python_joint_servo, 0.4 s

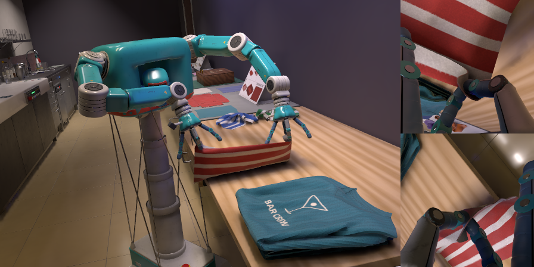R joints 64 45 -73 113 44 -81 -61, 480 -152 943, 46 0 -89, -72 58 -38, 0, tips 0 -6 120, 83 0 119, 0 2 118, -75 0 122. L joints 92 21 -128 45 -36 33 150, 665 132 915, 33 -24 -91, -58 71 -40, 0, tips 0 3 118, 83 0 119, 0 -5 120, -75 0 122. Torso joints 521. Base. Camera 1358 -986 1357, -69 66 -29, 71 70 -11
right.servo_j([1.110, 0.777, -1.281, 1.969, 0.776, -1.413, -1.067])
right.gripper.move(0.000)
right.move_thumb(0.000, -0.006, 0.120)
right.move_index(0.083, 0.000, 0.119)
right.move_middle(0.000, 0.002, 0.118)
right.move_ring(-0.075, 0.000, 0.122)
left.servo_j([1.606, 0.368, -2.233, 0.785, -0.620, 0.578, 2.626])
left.gripper.move(0.000)
left.move_thumb(0.000, 0.003, 0.118)
left.move_index(0.083, 0.000, 0.119)
left.move_middle(0.000, -0.005, 0.120)
left.move_ring(-0.075, 0.000, 0.122)
torso.move(0.521)
base.move(0.000, 0.000, 0.000)

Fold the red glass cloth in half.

right.servo_j([1.104, 0.659, -1.360, 2.067, 0.618, -1.596, -0.894])
right.move_thumb(0.000, 0.016, 0.102)
right.move_index(0.085, 0.000, 0.117)
right.move_middle(0.000, -0.026, 0.090)
left.servo_j([1.678, 0.496, -2.331, 1.129, -0.663, 0.290, 2.715])
left.move_thumb(0.000, -0.015, 0.103)
left.move_index(0.085, 0.000, 0.117)
left.move_middle(0.000, 0.025, 0.091)
base.move(0.000, 0.000, 0.001)
